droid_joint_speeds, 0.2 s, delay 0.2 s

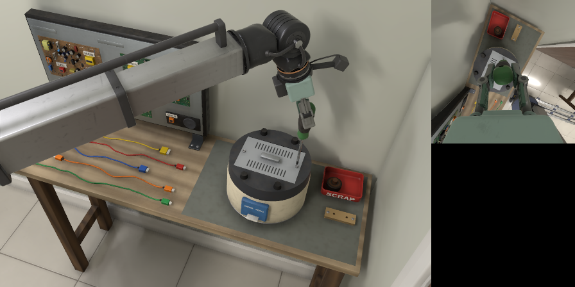R joints 43 95 197 197 -6 -78 20, 710 -639 322, 15 -28 -95, -88 -47 0, 32. Torso joints 707. Base. Camera -15 -709 986, 63 25 -73, 37 -93 0

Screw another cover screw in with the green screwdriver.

[0.15, -0.01, 0.039, 0.039, 0.61, -0.35, -2.25, 1.00, 0.000, 0.000, 0.000, 0.00]
